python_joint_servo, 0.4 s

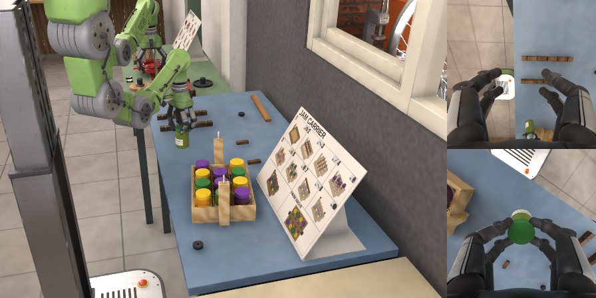R joints -54 7 37 63 128 137 62, 353 184 130, 0 0 -100, -51 86 0, 26, tips 19 -21 145, 18 21 146, -18 21 145, -18 -21 146. L joints 60 -12 81 47 115 154 -125, 296 569 239, 0 0 -100, 100 0 0, 66, tips 19 41 147, 18 -41 146, -18 -41 146, -18 41 147. Torso joints 800. Base. Camera 157 -1266 841, 21 85 -48, 97 -24 -1
right.servo_j([-0.946, 0.123, 0.650, 1.106, 2.243, 2.391, 1.083])
right.gripper.move(0.026)
right.move_thumb(0.019, -0.021, 0.145)
right.move_index(0.018, 0.021, 0.146)
right.move_middle(-0.018, 0.021, 0.145)
right.move_ring(-0.018, -0.021, 0.146)
left.servo_j([1.045, -0.213, 1.411, 0.814, 2.004, 2.687, -2.187])
left.gripper.move(0.066)
left.move_thumb(0.019, 0.041, 0.147)
left.move_index(0.018, -0.041, 0.146)
left.move_middle(-0.018, -0.041, 0.146)
left.move_ring(-0.018, 0.041, 0.147)
torso.move(0.800)
base.move(0.000, 0.000, 0.000)

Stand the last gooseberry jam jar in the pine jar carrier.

right.servo_j([-0.844, -0.094, 0.915, 1.141, 2.110, 2.564, 0.639])
right.gripper.move(0.011)
right.move_thumb(0.018, -0.004, 0.139)
right.move_index(0.018, -0.005, 0.135)
right.move_middle(-0.018, -0.004, 0.135)
right.move_ring(-0.018, 0.004, 0.135)
left.servo_j([1.045, -0.214, 1.411, 0.815, 2.004, 2.687, -2.187])
left.move_thumb(0.019, 0.041, 0.146)
left.move_index(0.018, -0.042, 0.146)
